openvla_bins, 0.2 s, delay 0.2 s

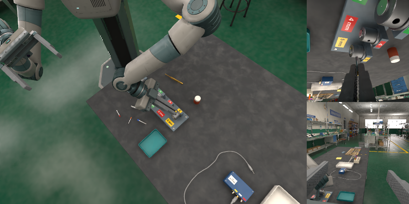R -355 -102 547, 77 59 -25, -63 77 -13, 128. L 85 39 751, 77 47 43, 34 -87 35, 5. Camera 793, -8 -40 -91

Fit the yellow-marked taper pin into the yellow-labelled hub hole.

128 128 128 128 128 128 255 128 128 128 128 128 128 0
